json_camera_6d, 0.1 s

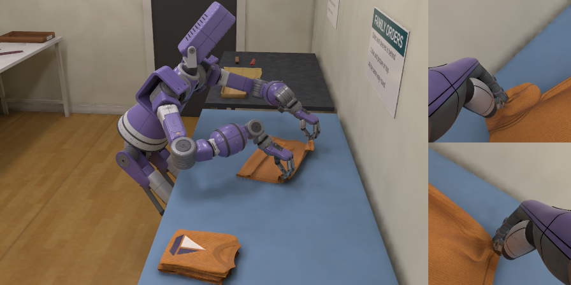R 281 122 1826, 15 92 36, 92 0 -39, 0, tips 17 48 121, 21 57 126, 4 52 124, -13 49 122. L 425 -20 2051, 14 92 37, -92 -2 38, 0, tips 14 -47 121, 21 -53 125, 4 -55 125, -12 -50 122. Base. Camera 1720, 0 -91 -42
{"right": {"position": [0.281, 0.122, 1.826], "rotation": [0.358, -0.393, 0.847, 0.921, -0.001, -0.390], "gripper": 0.000, "thumb": [0.017, 0.048, 0.121], "index": [0.021, 0.057, 0.126], "middle": [0.004, 0.052, 0.124], "ring": [-0.013, 0.049, 0.122]}, "left": {"position": [0.425, -0.020, 2.051], "rotation": [-0.357, 0.399, -0.845, -0.924, -0.017, 0.382], "gripper": 0.000, "thumb": [0.014, -0.047, 0.121], "index": [0.021, -0.053, 0.125], "middle": [0.004, -0.055, 0.125], "ring": [-0.012, -0.050, 0.122]}, "base": [0.000, 0.000, 0.000]}

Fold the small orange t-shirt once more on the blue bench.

{"right": {"position": [0.274, 0.119, 1.828], "rotation": [0.358, -0.392, 0.847, 0.917, -0.024, -0.399], "gripper": 0.000, "thumb": [0.021, 0.078, 0.102], "index": [0.020, 0.032, 0.114], "middle": [0.005, 0.042, 0.118], "ring": [-0.013, 0.049, 0.122]}, "left": {"position": [0.409, -0.030, 2.054], "rotation": [-0.356, 0.396, -0.846, -0.921, 0.003, 0.389], "gripper": 0.000, "thumb": [0.021, -0.078, 0.102], "index": [0.019, -0.033, 0.114], "middle": [0.005, -0.043, 0.118], "ring": [-0.012, -0.050, 0.122]}, "base": [0.000, 0.000, 0.000]}
